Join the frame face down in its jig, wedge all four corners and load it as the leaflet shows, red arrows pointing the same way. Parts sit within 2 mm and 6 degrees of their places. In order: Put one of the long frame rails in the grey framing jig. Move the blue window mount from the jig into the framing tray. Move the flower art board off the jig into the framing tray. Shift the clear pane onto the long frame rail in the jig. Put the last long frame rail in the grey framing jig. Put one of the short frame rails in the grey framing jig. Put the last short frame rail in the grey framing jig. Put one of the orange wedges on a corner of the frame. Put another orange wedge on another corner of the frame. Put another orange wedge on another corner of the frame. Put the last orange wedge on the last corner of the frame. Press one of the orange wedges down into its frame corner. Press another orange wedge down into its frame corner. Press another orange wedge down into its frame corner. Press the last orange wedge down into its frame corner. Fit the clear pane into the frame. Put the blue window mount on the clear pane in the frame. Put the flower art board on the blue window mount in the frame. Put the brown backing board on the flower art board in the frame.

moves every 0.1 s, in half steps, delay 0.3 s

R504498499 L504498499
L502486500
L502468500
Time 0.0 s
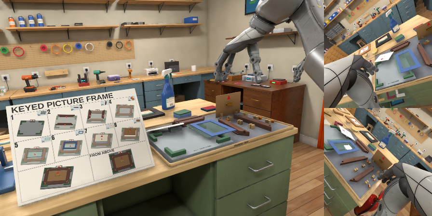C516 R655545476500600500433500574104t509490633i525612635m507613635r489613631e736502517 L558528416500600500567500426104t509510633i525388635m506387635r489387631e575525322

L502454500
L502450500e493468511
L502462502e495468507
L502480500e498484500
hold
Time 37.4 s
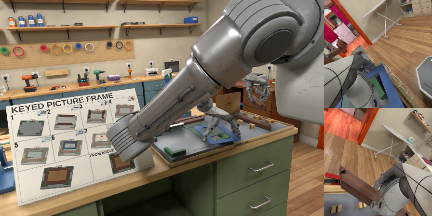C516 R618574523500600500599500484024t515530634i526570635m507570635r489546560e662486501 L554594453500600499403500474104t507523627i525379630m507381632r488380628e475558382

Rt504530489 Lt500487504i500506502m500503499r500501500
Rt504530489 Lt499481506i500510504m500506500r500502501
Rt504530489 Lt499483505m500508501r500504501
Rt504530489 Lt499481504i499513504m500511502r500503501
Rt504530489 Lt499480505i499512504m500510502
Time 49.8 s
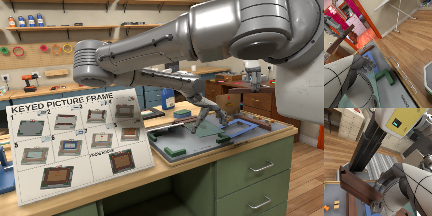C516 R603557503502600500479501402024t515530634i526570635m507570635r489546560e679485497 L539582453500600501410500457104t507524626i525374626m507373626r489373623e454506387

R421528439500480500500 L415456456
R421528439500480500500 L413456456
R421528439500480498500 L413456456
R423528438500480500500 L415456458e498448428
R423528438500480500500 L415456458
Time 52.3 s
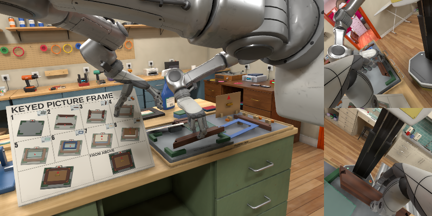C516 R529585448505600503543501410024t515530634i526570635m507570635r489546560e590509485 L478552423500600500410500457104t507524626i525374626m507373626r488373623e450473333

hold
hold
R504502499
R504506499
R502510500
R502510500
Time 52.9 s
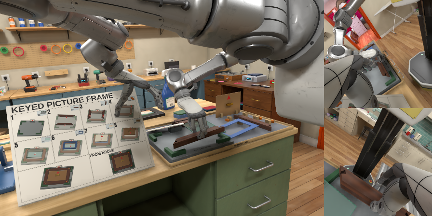C516 R529585448505600503543501410024t515530634i526570635m507570635r489546560e591509485 L478552423500600500410500457104t507524626i525374626m507373626r488373623e450473333

R502510498
R502510498
R502510498
R502506500
R500504498
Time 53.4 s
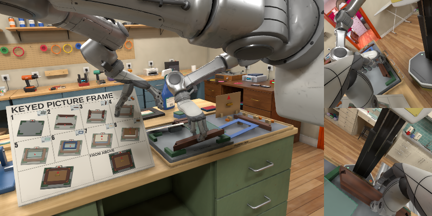C516 R529588448505600503543501410024t515530634i526570635m507570635r489546560e590511484 L478552423500600500410500457104t507524626i525374626m507373626r488373623e450473333

R502504498498500502500
R504506499497500507500
R504506499497500508500
R506508499497500508500
R506506497
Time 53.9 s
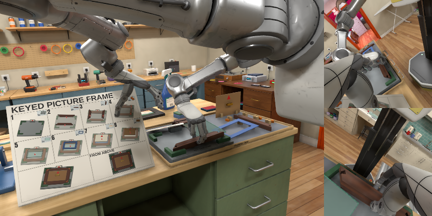C516 R529590448504600502543501410024t515530634i526570635m507570635r489546560e591513484 L478552423500600500410500457104t507524626i525374626m507373626r489373623e450473333

R506502497498500502500
R506500497
hold
hold
Rt506529490i498485495m499485494
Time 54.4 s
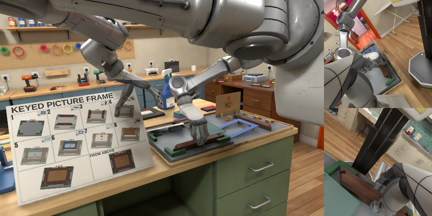C516 R529592448500600501543501409024t515530634i526570635m507570635r489546560e593514485 L478552423500600500410500457104t507524626i525374626m507373626r489373623e450473333

Rt503514496i499493498m499493497
Rt500499500i499500500m500499500
Ri500501500m500501500
Ri500501500
Rt500501500i500501500m500501500
Rt500500499i500502500m500502500
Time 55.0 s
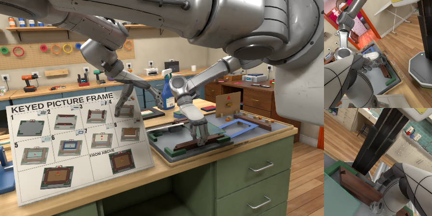C516 R530592448500600501543501409028t515527634i526571636m507571635r489546560e593514485 L478552423500600500410500457104t507524626i525374626m507373626r489373623e450473333

Rt499496500i500506500m500506500r500499501
Rt499495500i500506500m500506500r500498505
Rt499497500r500499507
Rr500500507
Rt500501500r500499506
hold
Rr500499503
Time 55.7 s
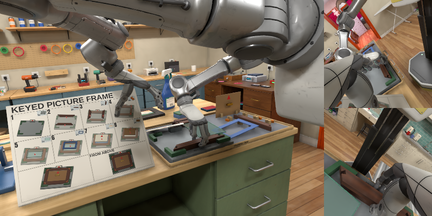C516 R530592448500600501542501409039t514523634i526578636m507578635r489545566e593515485 L478552423500600500410500457104t507524626i525374626m507373626r488373623e450473333

hold
hold
R504488497
R504470497
R507448503t499496500i500504500m500504500
R512430510t499493500i500507500m500507500
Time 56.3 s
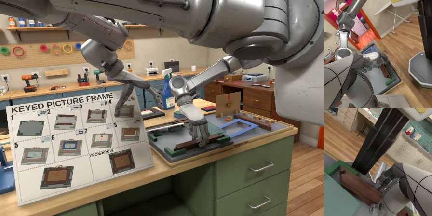C516 R530592448500600501542501409038t514524634i526578636m507578635r489544571e593514485 L478552423500600500410500457104t507524626i525374626m507373626r489373623e450473333

R524424525t498490500i500510500m500510500e525450523
R539426545t498489500i500511500m500511500e536446529
R548430556t498489500i500511500m500511500
R551432559t498489500i500511500m500511500
R551432557t498489500i500511500m500511500
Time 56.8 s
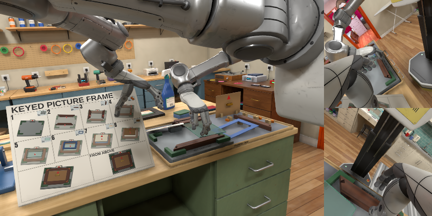C516 R533577451499600501542501409055t513516634i526587636m507587636r489544571e599502491 L478552423500600500410500457104t507524626i525374626m507373626r488373623e450473333

R551434557t498489500i500510500m500511500
R551436557t498489500i500510500m500510500
R548436556t499490499m500510500
R543444548i500505500
R536454539i500503499
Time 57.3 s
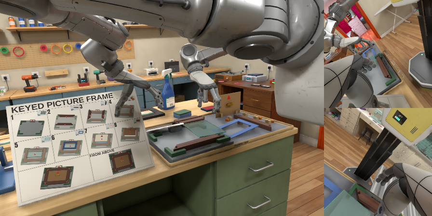C516 R545559467499600501542501409091t510497634i526605636m507605636r489544571e614491498 L478552423500600500410500457104t507524626i525374626m507373626r488373623e450473333

R524470525
hold
hold
Ri500503499
hold
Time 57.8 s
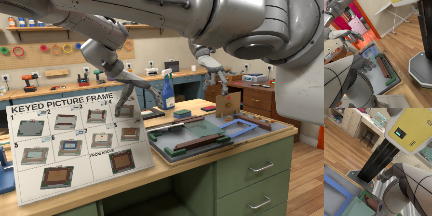C516 R554548477499600500542501409104t509490633i526609636m507613636r489544571e622485500 L478552423500600500410500457104t507524626i525374626m507373626r488373623e450473333

hold
R501500496498500502500
R494500489495502507500
R483502480492504513500e498510500
R472504474489508520500e502514502
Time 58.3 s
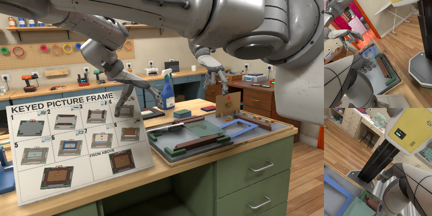C516 R553548477499600500542500409104t509490633i526610636m507613636r489544571e622485500 L478552423500600500410500457104t507524626i525374626m507373626r489373623e450473333

R461504465484512527500e508518503
R452500458478514531500e510526503 Le499498508
R443496454475518536500e513536506
R433484455474524542500e517536506
R427478458470530545500e519538505
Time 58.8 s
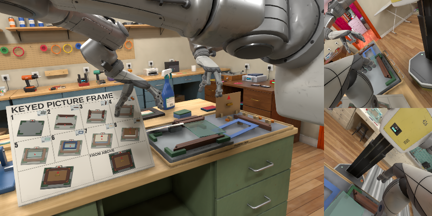C516 R544549469481598489535496407104t509490633i526610636m507613636r489544571e624489501 L478552423500600500410500457104t507524626i525374626m507373626r489373623e450473333

R422468465468536545500e523544503
R418460477468544545500e525550503
R419452495468552543500e531550502
R426454519467558541500e535554501
R433454540469564535500e536554499
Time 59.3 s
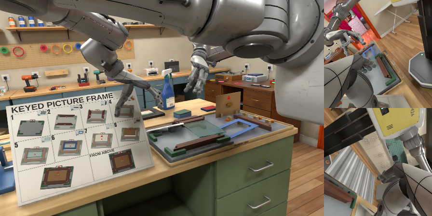C516 R522542459443579477512480403104t509490633i526610636m507613636r489544571e629498502 L478551423500600500410500457104t507524626i525374626m507373626r488373623e450472334

R444462560469568527500e536556497
R455458581468574517500e530550496
R463446598463578507500e524534497
R475438607458578500500
R491448608454576492500
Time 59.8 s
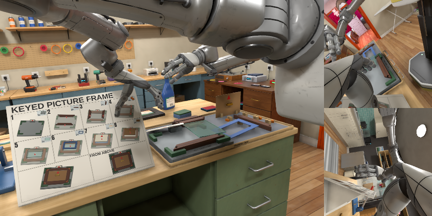C516 R503530472418558500466453419104t509490633i526610636m507613636r489544571e637509502 L478552423500600500410500457104t507524626i525374626m507373626r488373623e450472333

R509466604454572486500e510510499
R525486593455568482500e510512499
R543508577456564476500e508510499
R555518561460560471500e506506499
R563528544461552467500e504504499
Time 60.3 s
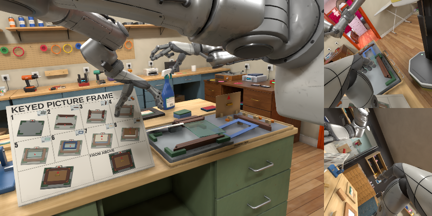C516 R502521499434571524425437479104t509490633i526610636m507613636r489544571e641509502 L478552423500600500410500457104t507524626i525374626m507373626r489373623e450472333

R569530529463546467500e508496501
R573524516467542466500e504492501
R574512508469540468500e502488502
R573504502474536471500e505480503
R570500498478532473500e505478503
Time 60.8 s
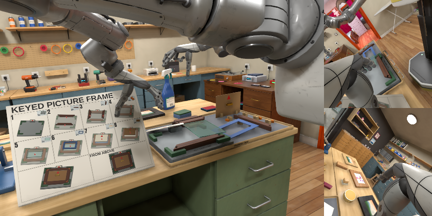C516 R519528510467593518414463534104t509490633i526610636m507613636r489544571e644509502 L478552423500600500410500457104t507524626i525374626m507373626r488373623e450472333

R564498493480528475500e498484502
R555496492485522478500e500486502
R547498491487516482500e502488502
R537496493492512485500e496494501
R527496494494510489500
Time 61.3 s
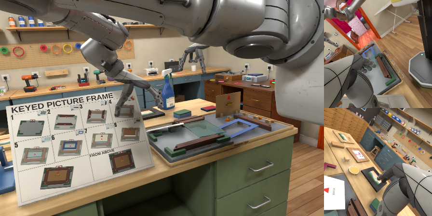C516 R536529509492600504421491561104t509490633i526610636m507613636r489544571e646506502 L478552423500600500410500457104t507524626i525374626m507373626r489373623e450472333

R516498496
hold
hold
hold
Rt500498499i500505498m500501499
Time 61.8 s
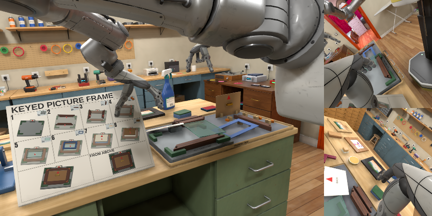C516 R542529508500600500425500567104t509490633i526610636m507613636r489544571e646505503 L478552423500600500410500457104t507524626i525374626m507373626r489373623e450472333

Rt499490496i500515493m500507496r500501508
Rt498480489i500525484m500518488r498515534
Rt498476486i499528479m499526482r497558548
Rt498483487m499522481r496592528
Ri500509490r500580502
Rt500496496i500504496r503543487
Rt500498498i500502498r503514492
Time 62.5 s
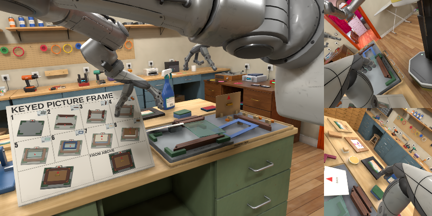C516 R542529508500600500425500567104t506467621i525636619m507635621r486578619e646505503 L478552423500600500410500457104t507524626i525374626m507373626r489373623e450472333

Rt500499499i500499501m500500501r502502500
R493510497498506498500t500504502i500495505m500496504r501496505
R481530493495514497500t501507505i500491508m500492507r500491508
R464548491495522493500t501509509i500489509m500490509r500489509
R454562488495528491500t501509508i500494505m500489510r500494505
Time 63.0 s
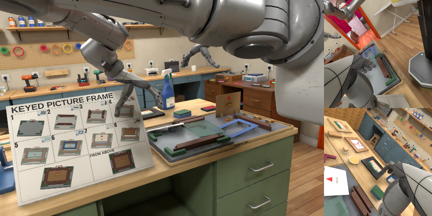C516 R542529508500600500426500567104t506461615i525641613m506643613r489641611e645505503 L478552423500600500410500457104t507524626i525374626m507373626r488373623e450472333

R448568487493530491500t500503504i500495504m500496504r500495504
R447572485493530491500t500504502i500496503m500495503
R449572485492532489500t499502501i500498501m500499500
R451572485492532489500t500498498m501500500
R449570485493532491500t500501500i500499501m500499501e419524469
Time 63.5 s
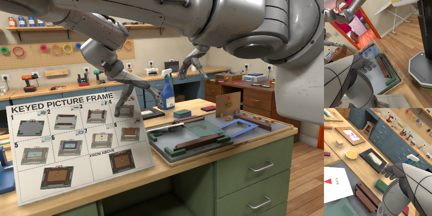C516 R531544506507600493443510581104t507472625i525630623m506630624r489629621e627512500 L478552423500600500410500457104t507524626i525374626m507373626r489373623e450472333

R448572487493532491500t499502501i500498501m500499500
R448572487495532491500t499510505i500494503m500496501
R450572487495532491500t498516507i500491503m500495501
R450570487493530491500t498514505i500493503
R450568487493530491500t499492496i500505499m500502501
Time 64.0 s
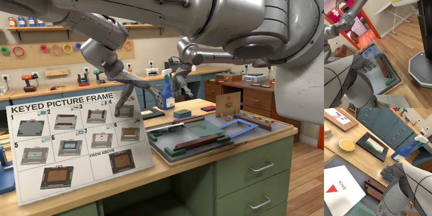C516 R517563502513597482470521593104t507474626i525627625m506628625r489628622e605519491 L478552423500600500410500457104t507524626i525374626m507373626r488373623e450472333

R456560488495528493500t498488494i500508497m500504499
R464550489497522494500t498497499i500501500m500500501
R481532493498514498500t500497498i500502499m500501500
R493512497500506500500 L504498499
hold
